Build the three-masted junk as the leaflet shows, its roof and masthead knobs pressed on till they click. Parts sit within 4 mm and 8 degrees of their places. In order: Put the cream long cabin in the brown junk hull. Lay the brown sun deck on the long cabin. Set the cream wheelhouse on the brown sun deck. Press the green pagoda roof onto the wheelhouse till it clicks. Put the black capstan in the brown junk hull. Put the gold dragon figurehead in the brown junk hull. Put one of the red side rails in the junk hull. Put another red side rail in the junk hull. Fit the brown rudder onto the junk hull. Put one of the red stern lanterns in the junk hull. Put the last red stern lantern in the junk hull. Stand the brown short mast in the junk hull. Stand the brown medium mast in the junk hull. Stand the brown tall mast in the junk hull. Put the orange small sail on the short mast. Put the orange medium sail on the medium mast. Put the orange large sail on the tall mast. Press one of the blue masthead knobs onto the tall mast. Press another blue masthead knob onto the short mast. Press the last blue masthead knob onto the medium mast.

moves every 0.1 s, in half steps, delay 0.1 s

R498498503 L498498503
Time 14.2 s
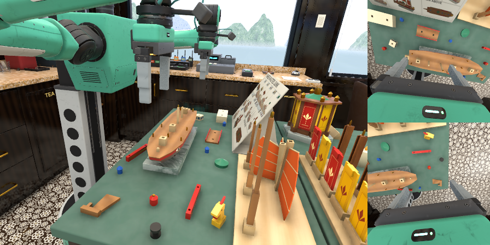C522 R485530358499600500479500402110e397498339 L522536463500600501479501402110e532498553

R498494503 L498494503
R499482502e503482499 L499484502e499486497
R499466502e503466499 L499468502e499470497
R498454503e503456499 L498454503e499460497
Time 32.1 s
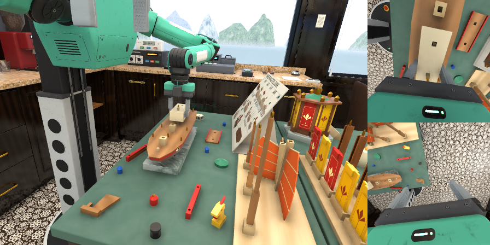C522 R479501319499600500474500403110e390468304 L498574449501600500597499477054e531512535

L500518504
L500512504
hold
L498502503
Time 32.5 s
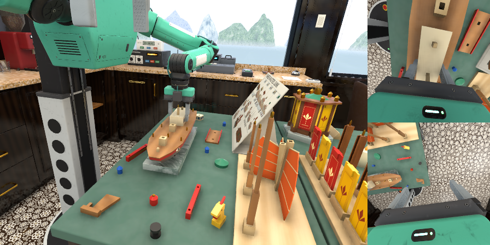C522 R479501319499600500474500403110e390468304 L498578449501600500597499477054e530514536

hold
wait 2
L498500503497500501511
hold
hold
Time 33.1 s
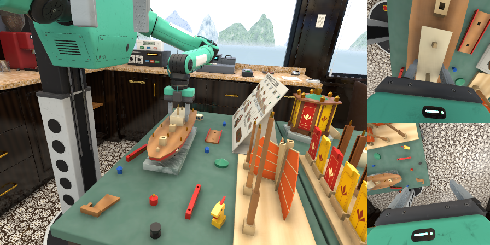C522 R479501319499600500474500403110e390468304 L498578449501600501597499477054e530514535

hold
L499498502
hold
hold
hold
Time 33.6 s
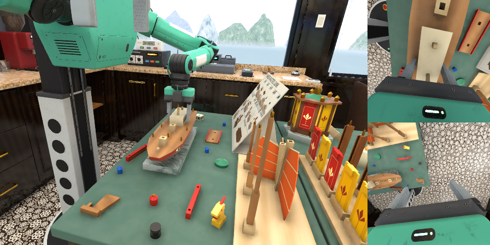C522 R479501319499600500474500403110e390468304 L498578449501600500597499477065e530515536

L499488502
L499474502
L499452502
L502434504500500500508
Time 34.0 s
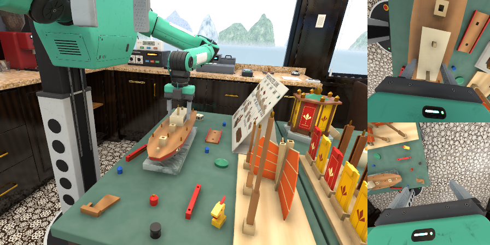C522 R479501319499600500474500403110e390468304 L498574449501600500597499477065e530513536

L515430507
L531436510500502500500
L552454516
L569476522
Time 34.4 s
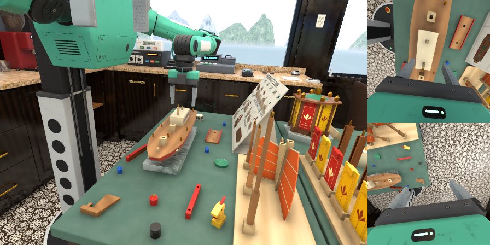C522 R479501319499600500474500403110e390468304 L503560450501600500597499476073e533506538

L587506526500502500500
L597532530
L592558529501504498500
L583576526e490516524
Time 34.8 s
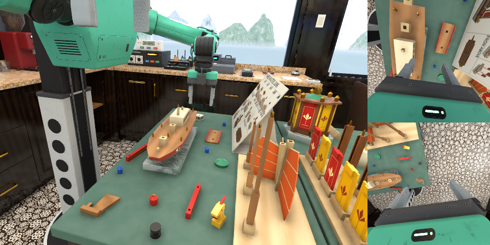C522 R479501319499600500474500403110e390468304 L522564456500600500597500475073e532502547

L567588521e491522511
L550592515498502499500e489534503
L531586510498504499500
L516572508
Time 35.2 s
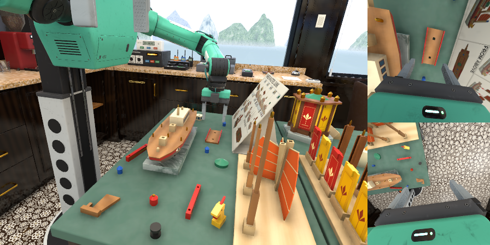C522 R479501319499600500474500403110e390469304 L535583459500600500596500473073e529507550

L505554503
L499538502
L499524502
L499518502
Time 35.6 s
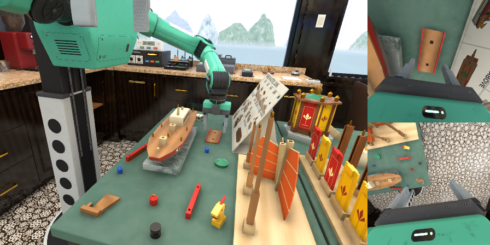C522 R479501319499600500474500403110e390469304 L537594460501600500596499472073e528513549

hold
hold
L499498502
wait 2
L497506501
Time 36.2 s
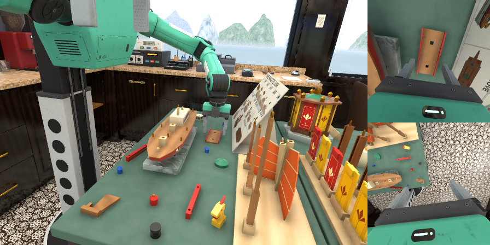C522 R479501319499600500474500403110e390469304 L537596460501600500596499472073e527514549

L497514501502502501500
L496522502
L496526502
L497522501
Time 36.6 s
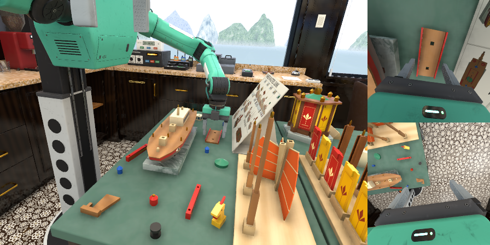C522 R479501319499600500474500403110e390469304 L537599460500600501596500471073e527516548

L497514501
L499506502
hold
L499500502501500498460
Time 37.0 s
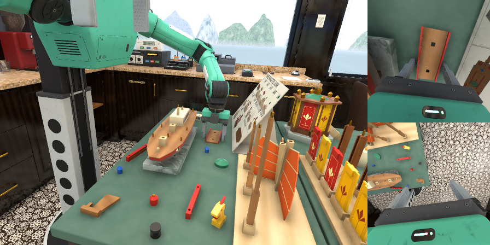C522 R479501319499600500474500403110e390469304 L536602459500600501596500471073e526518547

L499500502501500498460
L501500503498500499460
L501500503498500499490
L501500503500500500490
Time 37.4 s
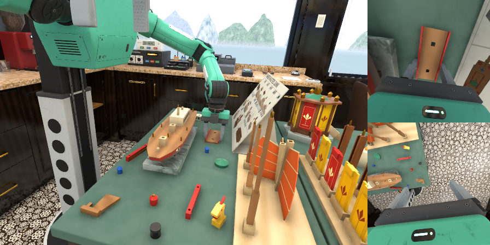C522 R479501319499600500474500403110e390469304 L536602460501600501596500471057e526518547

L499500502500500500490
hold
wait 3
L498488503
L498474503
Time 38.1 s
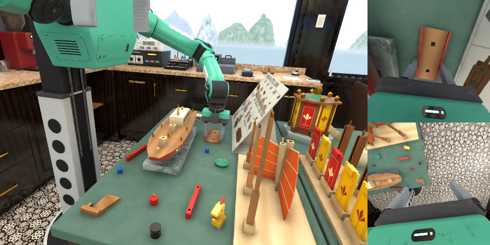C522 R479501319499600500474500403110e390469304 L536602459500600501596500471057e526518547

L496450500
L488428497500498500500
L473408495
L456396491500498500500
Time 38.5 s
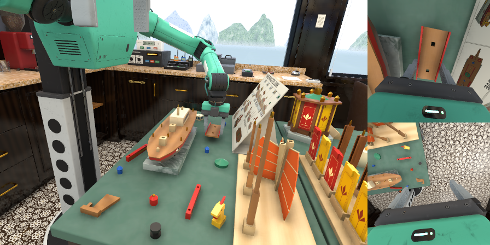C522 R479501319499600500474500403110e390469304 L535593459501600501596499472057e528513548

L439398488499498502500e515458495
L429402486499496502500
L419408482
L413416481502498501500
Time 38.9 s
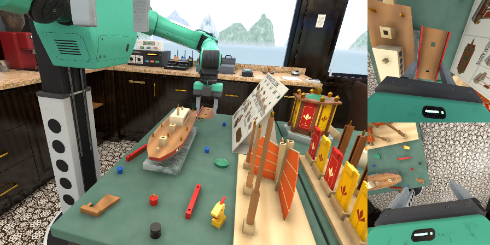C522 R479501319499600500474500403110e390468304 L524571456501600500597499474057e531505548

L413430481502498501500
L417444481
L430464487
L444482491500498500500
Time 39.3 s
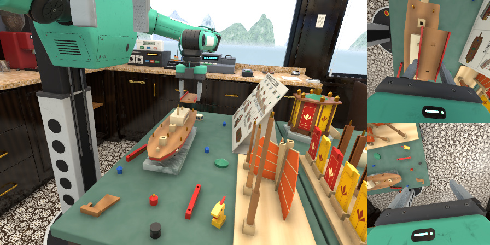C522 R479501319499600500474500403110e390468304 L506556452501600501597499475057e533501540

L464502494
L482516498
L494520501
L498516503
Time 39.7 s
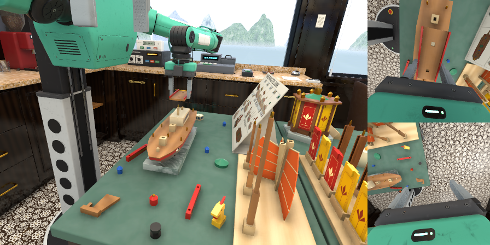C522 R479501319499600500474500403110e390468304 L498555450501600501597499476057e534503535

hold
L499502502
hold
hold
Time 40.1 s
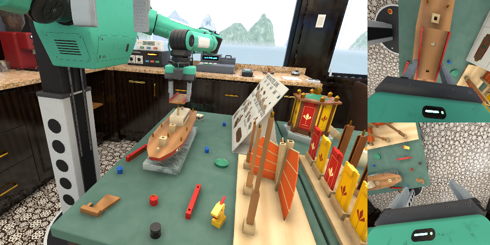C522 R479501319499600500474500403110e390468304 L498558450501600501597499476057e533504535

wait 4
L498504503499500502500
L498508503496500502500
L499512502
L499512502497500501500
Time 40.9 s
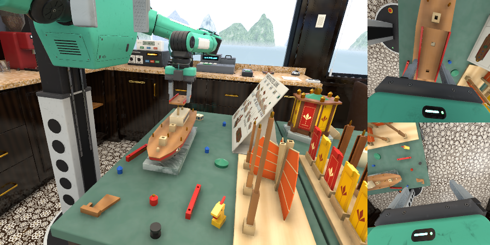C522 R479501319499600500474500403110e390468304 L498559450500600499597500476057e533505536

L497514501
L498514503
L498514503
L498514503
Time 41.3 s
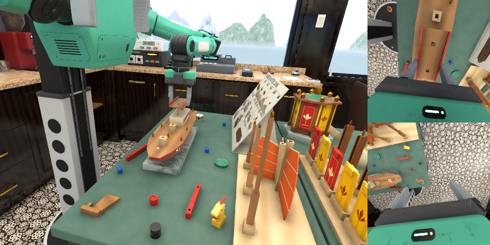C522 R479501319499600500474500403110e390468304 L498562450499600498597500476057e532507537

L499518502
L498522503
L498520503
L498516503
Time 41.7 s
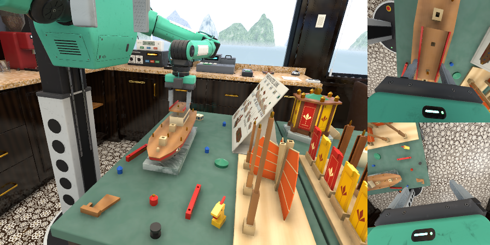C522 R479501319499600500474500403110e390468304 L498567450500600498597500476057e532509538

L498516503
L498516503
L498514503
L498510503
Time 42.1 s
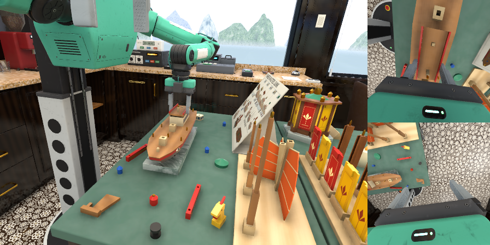C522 R479501319499600500474500403110e390468304 L498570450500600498597500476057e531511538

L498506503
hold
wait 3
L498500503
L498498503500500500512
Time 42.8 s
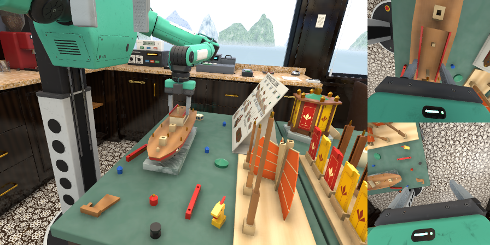C522 R479501319499600500474500403110e390468304 L498571450500600499597500476057e531511537

hold
hold
hold
L499498502
hold
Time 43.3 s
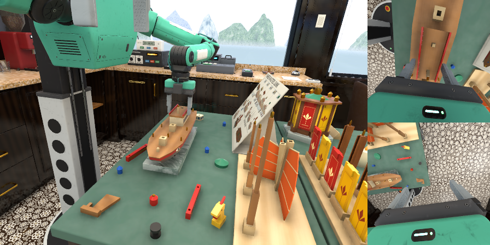C522 R479501319499600500474500403110e390468304 L498571450500600499597500476069e531511537

hold
L499488502
L500474504
L502460508
L506454518500502500493
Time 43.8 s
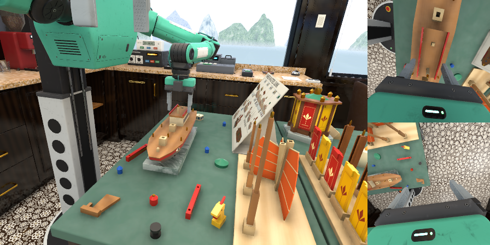C522 R479501319499600500474500403110e390468304 L498568451500600499597500476069e531510538

L513462543500506500500
L525472570500508500500
L533486594500510500500e480466608
L541500608500512500500e466466623
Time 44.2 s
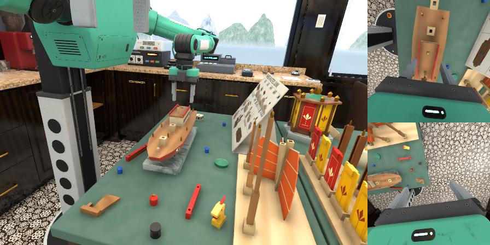C522 R479501319499600500474500403110e390468304 L502560461500600499596500472062e531504547

L543512612500514500500
L542518611500516500500
L540526610503516499500
L540534610503516499500
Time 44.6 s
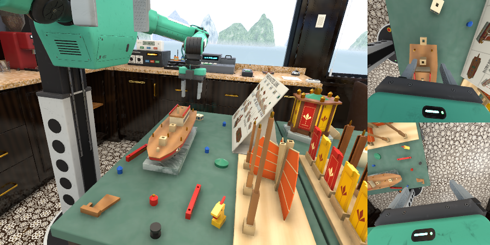C522 R479501319499600500474500403110e390469304 L511563485499600499592500461062e521498574

L539542607501516498500
L539550604501516498500
L537558596501514498500e443486557
L531564583500512500500
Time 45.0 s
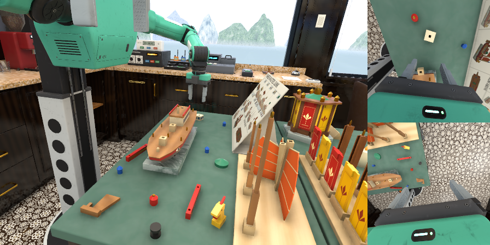C522 R479501319499600500474500403110e390469304 L520573507500600500587500451062e506495594

L523566561500510500500
L514562542501508498500
L508550521
L502536508500502500500
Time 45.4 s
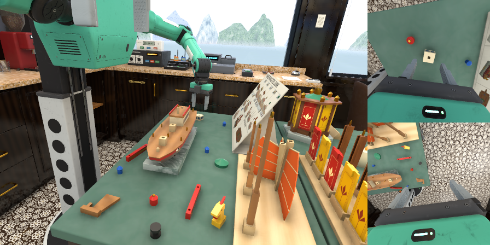C522 R479501319499600500474500403110e390468304 L525587519500600500583500445062e499495600

L498526503500502500500
L499516502
L499508502
hold
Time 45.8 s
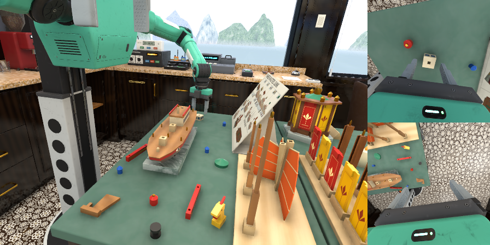C522 R479501319499600500474500403110e390468304 L525592520500600500583500444062e499498600

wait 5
L498500499
hold
hold
hold
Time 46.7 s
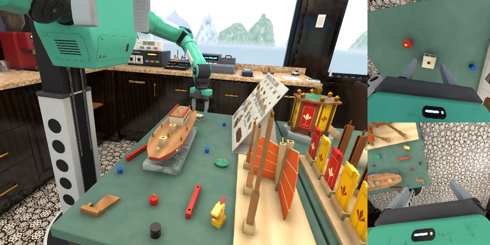C522 R479501319499600500474500403110e390468304 L525593519500600500583500444062e499498599

L498508499
L498518499501502498500
L498526499
L498530499
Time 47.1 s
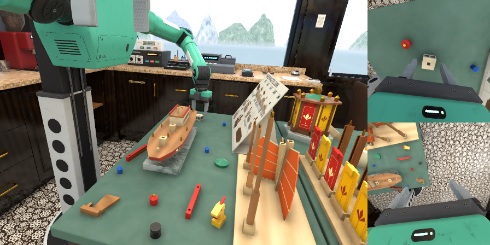C522 R479501319499600500474500403110e390468304 L525595519500600501582500443062e500499599

L499526502
L499516502
hold
hold
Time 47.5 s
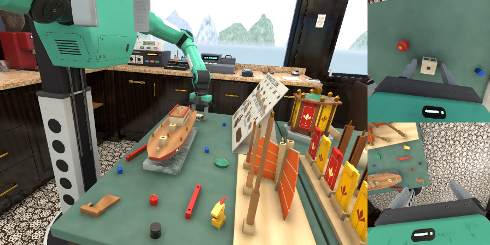C522 R479501319499600500474500403110e390468304 L525600519500600501582500443062e501502597

L499500502500500500460
L499500502500500500460
L497500501500500500460
L497498501500500500465
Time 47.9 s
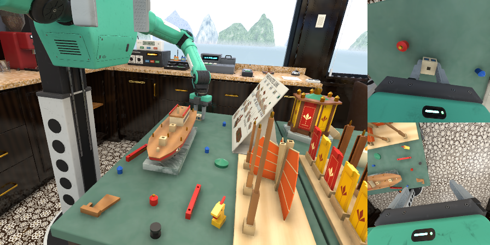C522 R479501319499600500474500403110e390468304 L525600519500600501582500443035e501502597

hold
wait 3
L499488502
L500476500
L498454496500506500500
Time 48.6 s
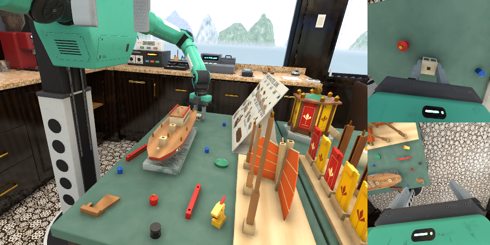C522 R479501319499600500474500403110e390468304 L525600519500600501582500443035e501501597

L493432489500514500500e503470507
L486416473500522500500
L481406455500530500500
L475408437500538500500
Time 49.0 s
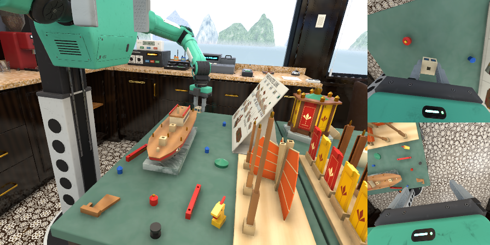C522 R479501319499600500474500403110e390469304 L524586516501600501577500436035e501496598

L468414426502542501500
L465424417502544501500
L463432411499546502500e566490428
L463438408499548502500e570486414
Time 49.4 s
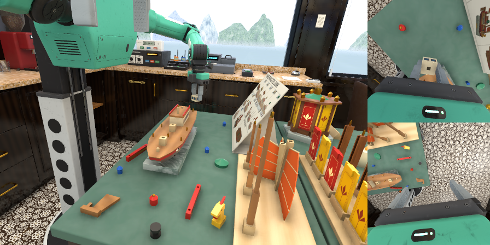C522 R479501319499600500474500403110e390468304 L518568500501600501554500416035e510493590

L461442405500548500500e572486408
L460448402500548500500e568490394
L458454401500546500500e563488384
L458460398500544500500
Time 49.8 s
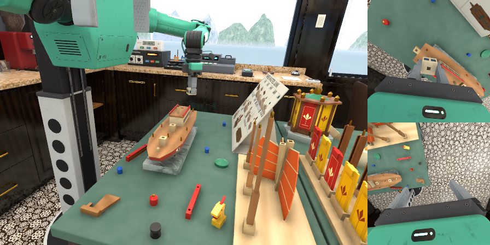C522 R479501319499600500474500403110e390469304 L510556480501600501521501402035e525491570

L458468398499542502500
L461478405499536502500
L464490414500530500500
L470506434498522499500
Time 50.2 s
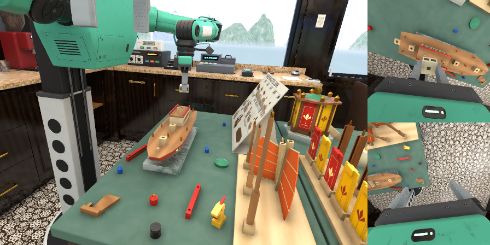C522 R479501319499600500474500403110e390469304 L501549457500600501490501401035e535489543

L479518454497516501500
L489524476
L496526495500504500500
L499522502
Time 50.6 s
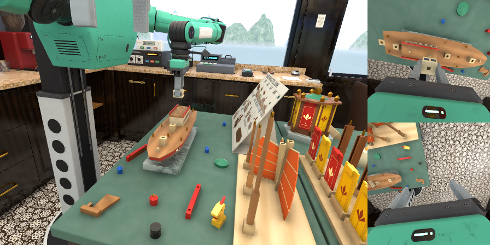C522 R479501319499600500474500403110e390468304 L497552446500600501478501403035e536492530

L499516502
hold
hold
L498498503
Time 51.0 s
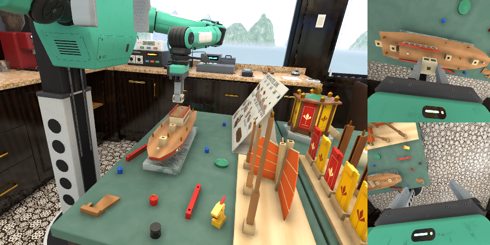C522 R479501319499600500474500403110e390469304 L497556446500600501477501403035e536494529

hold
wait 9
L499504502498500499500
L499510502
L499512502
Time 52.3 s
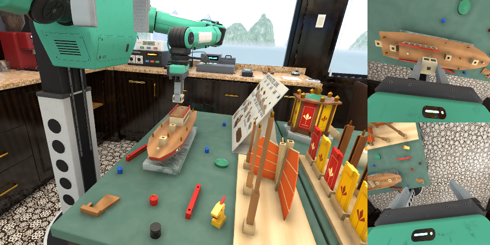C522 R479501319499600500474500403110e390469304 L497556446501600501477501403035e536494529

L501512503
L501514503
L499514502
L499514502
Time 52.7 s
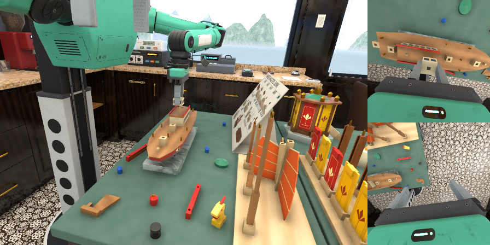C522 R479501319499600500474500403110e390469304 L497559446501600500477500403035e536496530

L499514502
L499516502
L498518503
L498522503
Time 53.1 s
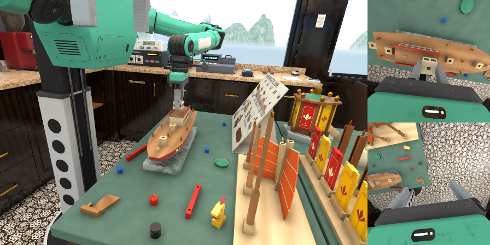C522 R479501319499600500474500403110e390469304 L497563446501600500477500403035e535498530

L498522503
L498518503
L501510503
L501504503
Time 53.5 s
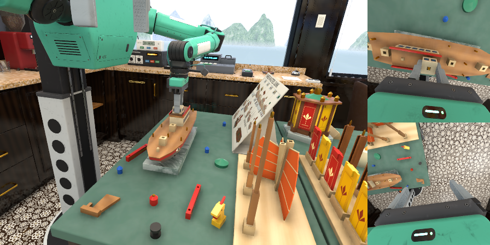C522 R479501319499600500474500403110e390469304 L497567446501600500477500403035e535500530

hold
L498500503
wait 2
L498500503500500500512
hold
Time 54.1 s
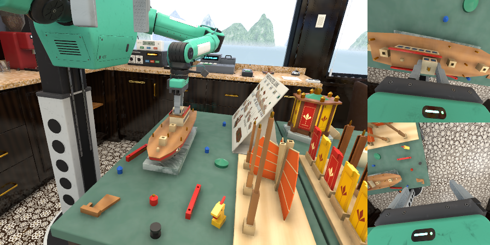C522 R479501319499600500474500403110e390468304 L497568446501600500477500403035e535501530

hold
L499498502
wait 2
L499488502
L499476502
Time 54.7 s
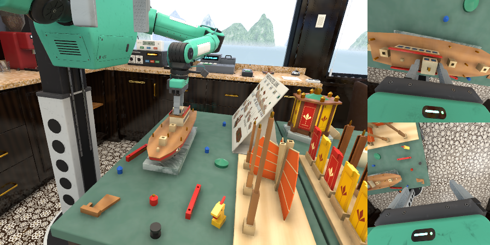C522 R479501319499600500474500403110e390469304 L497568446501600500477500403047e535501530

L500462500
L505454496500500500516
L521462482
L538480465
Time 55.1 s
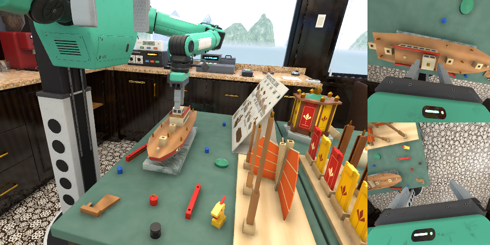C522 R479501319499600500474500403110e390469304 L498561445501600500477500403051e536497529

L559502447
L573516432
L579530427
L579540427498498499500
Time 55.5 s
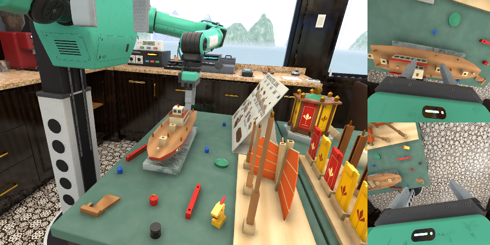C522 R479501319499600500474500403110e390469304 L510560434500600501477501403063e536496522

L577550430
L575558433
L568568441
L556574448
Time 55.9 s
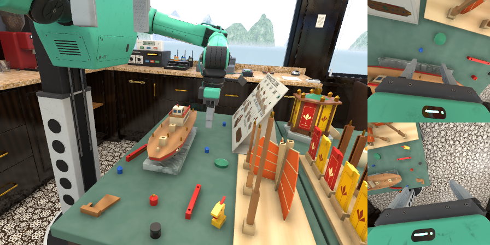C522 R479501319499600500474500403110e390469304 L527571418500600501478501403063e534500510

L542572463
L525566478499498497500
L514552490
L504538498
